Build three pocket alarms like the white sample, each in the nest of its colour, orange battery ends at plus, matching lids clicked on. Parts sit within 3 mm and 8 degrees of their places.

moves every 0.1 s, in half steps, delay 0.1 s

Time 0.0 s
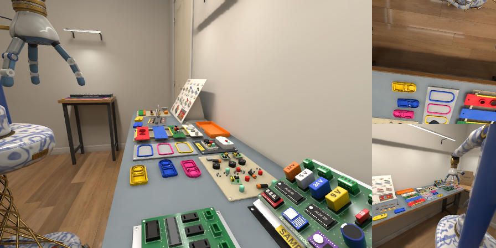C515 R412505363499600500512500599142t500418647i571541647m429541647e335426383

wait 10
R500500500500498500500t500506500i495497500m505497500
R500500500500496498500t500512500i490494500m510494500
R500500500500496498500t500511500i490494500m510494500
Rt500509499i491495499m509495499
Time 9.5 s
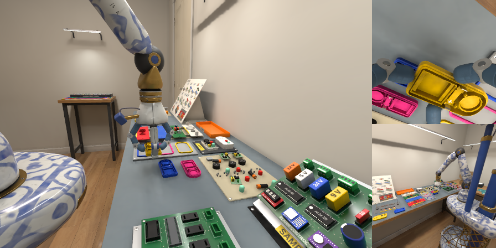C515 R482554369499600500472500596048t500468634i528515633m472515633e435434337

R549500590e534532554
R549500590502502498500
R547500587502502498500
R544502583502502498500
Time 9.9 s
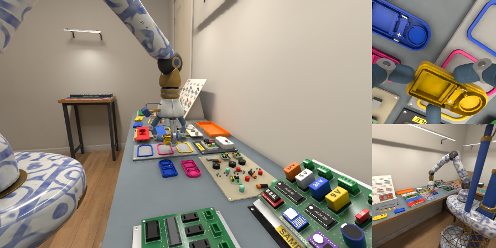C515 R492554388499600499474500596048t500468634i528515633m472515633e442442348

R533512560502502498500
R519522535
R509516514
hold
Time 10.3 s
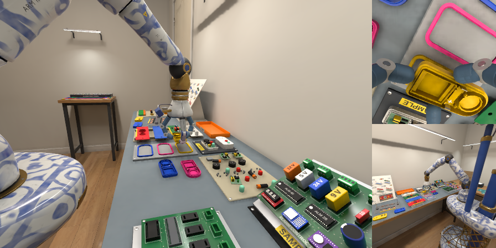C515 R497557397500600500475500597048t500468634i528515633m472515633e447448354

hold
hold
hold
R514504501500502500500
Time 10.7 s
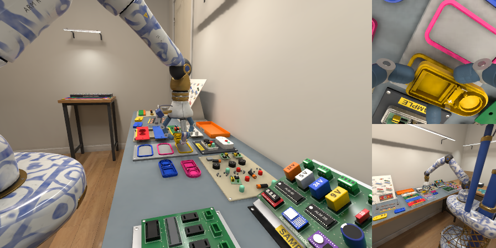C515 R497557397500600500474500597048t500468634i528515633m472515633e447447354

R526512501
R522526501
R512534500
R504528501i494499498
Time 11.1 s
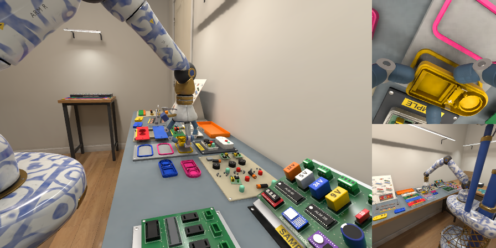C515 R502562398500600500475500597048t500468634i528515633m472515633e451451356

R502518500i495499499m504499499
R500508498t500501500i498500500m501500500
Rt500499501i500500501m500500501
Ri501500502m499500502
